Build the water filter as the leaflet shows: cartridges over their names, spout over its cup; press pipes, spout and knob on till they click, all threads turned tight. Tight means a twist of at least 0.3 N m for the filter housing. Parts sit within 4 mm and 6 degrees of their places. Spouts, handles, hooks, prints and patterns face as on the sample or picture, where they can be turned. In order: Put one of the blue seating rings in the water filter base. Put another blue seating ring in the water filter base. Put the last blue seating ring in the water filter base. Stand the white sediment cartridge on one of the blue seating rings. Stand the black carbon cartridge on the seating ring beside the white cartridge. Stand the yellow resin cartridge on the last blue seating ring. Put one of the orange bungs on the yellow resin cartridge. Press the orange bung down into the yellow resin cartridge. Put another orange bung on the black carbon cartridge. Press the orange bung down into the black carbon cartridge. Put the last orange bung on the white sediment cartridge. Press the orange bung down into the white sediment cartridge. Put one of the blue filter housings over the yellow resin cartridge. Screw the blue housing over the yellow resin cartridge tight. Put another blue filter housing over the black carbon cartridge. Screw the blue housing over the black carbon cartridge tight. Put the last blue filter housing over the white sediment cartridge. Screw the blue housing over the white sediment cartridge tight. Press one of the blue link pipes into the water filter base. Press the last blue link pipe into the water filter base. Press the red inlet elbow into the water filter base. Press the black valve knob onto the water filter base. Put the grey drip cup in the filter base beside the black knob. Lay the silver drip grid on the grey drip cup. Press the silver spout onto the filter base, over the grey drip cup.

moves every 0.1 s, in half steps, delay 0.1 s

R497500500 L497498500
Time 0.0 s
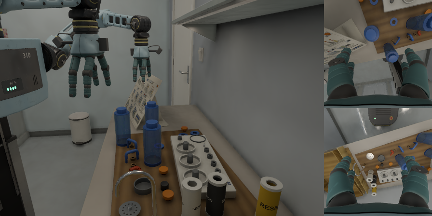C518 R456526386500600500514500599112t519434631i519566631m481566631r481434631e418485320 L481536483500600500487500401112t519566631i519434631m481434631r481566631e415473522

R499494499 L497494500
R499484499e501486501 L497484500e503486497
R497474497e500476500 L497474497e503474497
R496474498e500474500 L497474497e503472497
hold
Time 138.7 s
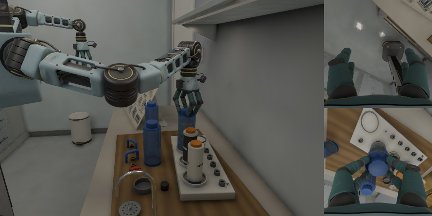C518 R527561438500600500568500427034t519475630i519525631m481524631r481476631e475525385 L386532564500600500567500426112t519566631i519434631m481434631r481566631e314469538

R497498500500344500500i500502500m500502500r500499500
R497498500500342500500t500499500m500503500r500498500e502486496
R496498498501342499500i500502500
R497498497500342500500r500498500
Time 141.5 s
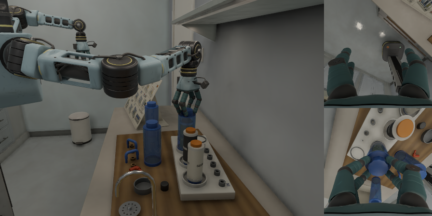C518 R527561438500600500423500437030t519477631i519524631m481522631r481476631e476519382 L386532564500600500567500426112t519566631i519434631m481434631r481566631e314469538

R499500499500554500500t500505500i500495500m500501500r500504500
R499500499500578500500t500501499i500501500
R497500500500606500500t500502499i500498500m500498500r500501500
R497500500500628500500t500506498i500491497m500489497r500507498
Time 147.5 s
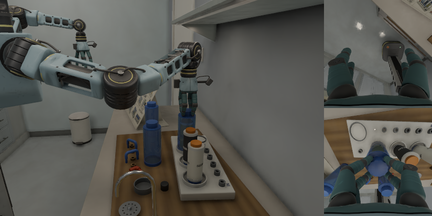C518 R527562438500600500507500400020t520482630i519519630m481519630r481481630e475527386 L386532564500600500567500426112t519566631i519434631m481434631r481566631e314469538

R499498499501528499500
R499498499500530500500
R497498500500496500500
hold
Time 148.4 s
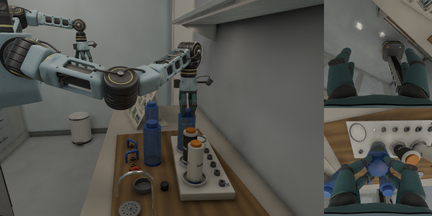C518 R527562438500600500503500400021t519482630i519519630m481520630r481482630e475527386 L386532564500600500567500426112t519566631i519434631m481434631r481566631e314469538

R499498499500510500500
hold
hold
hold
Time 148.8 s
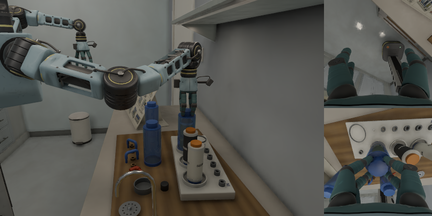C518 R527562438500600500501500400021t519482631i519519630m481520630r481482630e475528386 L386532564500600500567500426112t519566631i519434631m481434631r481566631e314469538

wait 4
Rt500506498i500491497m500490497r500508497
Rt500501500i500501500m500501500r500501500
Rt500498500i500502500m500502500r500498500
Rt500496500i500504500m500504500r500496500
Rt500492500i500507500m500506500r500492500
Rt499491500i500508500m500507500r500491500
Rt499495500i500508500m500505500r500491500
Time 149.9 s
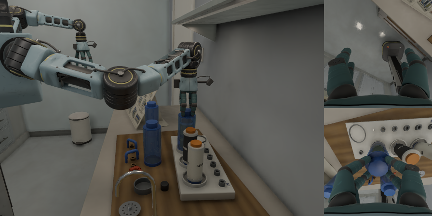C518 R527562438500600500499500400032t519476631i519524631m481525631r481476630e475527386 L386532564500600500567500426112t519566631i519434631m481434631r481566631e314469538

Ri500503500m500502500r500496500
Rr500500501
hold
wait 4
R494474503500488497500t500499500r500499499
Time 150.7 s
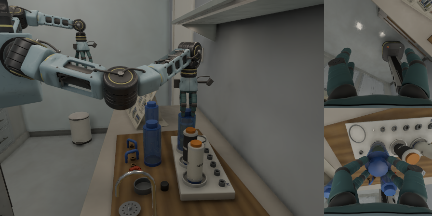C518 R527562438500600500499500400040t519472631i519528631m481528631r481472631e475528386 L386532564500600500567500426112t519566631i519434631m481434631r481566631e314469538

R490452507499474496500t500498500i500502500m500502500r500497499e507478505
R484450515499452493500r500497500e506476500
R478464523497434491500t500498500
R475482529496420490500
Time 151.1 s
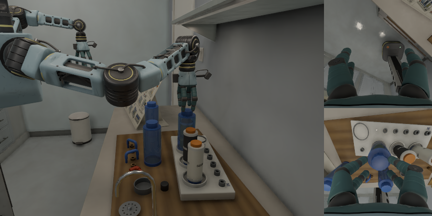C518 R526556439502600500514499401043t519470631i519529631m481529631r481470631e475525386 L386532564500600500567500426112t519566631i519434631m481434631r481566631e314469538

R473490533495414488500t500497500i500503500m500503500r500498500
R464494544493408487500
R455496555491402487500t500497500i500504500m500504500r500497500
R445496567488392487500
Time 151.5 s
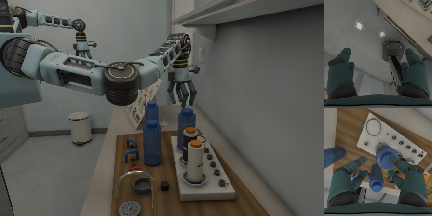C518 R522554445509600499558494419048t519468631i519532631m481532631r481468631e475524386 L386532564500600500567500426112t519566631i519434631m481434631r481566631e314469538

R441500574485386487500t500497500i500504500m500504500r500496500
R439500578481380485500
R439502578478380485500t500496500i500504500m500504500r500496500e504496540
R440502577475378485500r500497500e505490544
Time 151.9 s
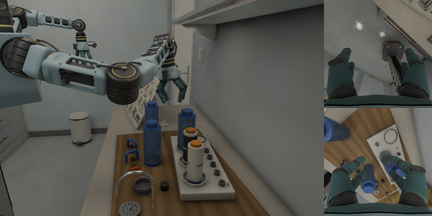C518 R513554457518598499594482469054t519465631i519535631m481535631r481465631e476525390 L386532564500600500567500426112t519566631i519434631m481434631r481566631e314469538

R440504577472378485500t500496500i500504500m500504500r500496500
R442502576469378485500
R440502577467380485500t500496500i500504500m500504500r500496500
R442504576464384484500
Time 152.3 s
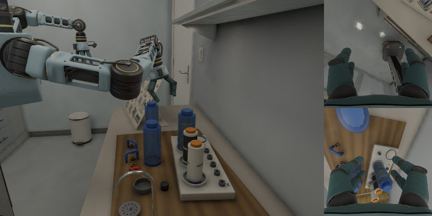C518 R504555470527596498590475537061t519461631i519539631m481539631r481461631e477524397 L386533564500600500567500426112t519566631i519434631m481434631r481566631e314469538

R442506576462384486500t500496500i500504500m500504500r500496500
R439498578455378484500
R439492578451374485500t500497500i500503500m500503500r500497500
R451504562457394486500
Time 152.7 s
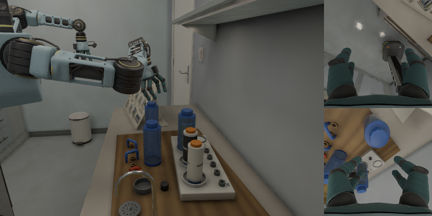C518 R496556482537593498545484588069t519457631i519542631m481542631r481458631e476523407 L386533564500600500567500426112t519566631i519434631m481434631r481566631e314469538

R466524540466424490500
R482530519482458495500r500499500
hold
hold
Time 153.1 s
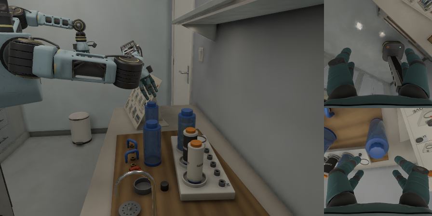C518 R490558490542591498505500600071t519456631i519543631m481543631r481457631e475521415 L386533564500600500567500426112t519566631i519434631m481434631r481566631e314469538

hold
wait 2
R496506496500498500500
R493516493e502500493
R493538493
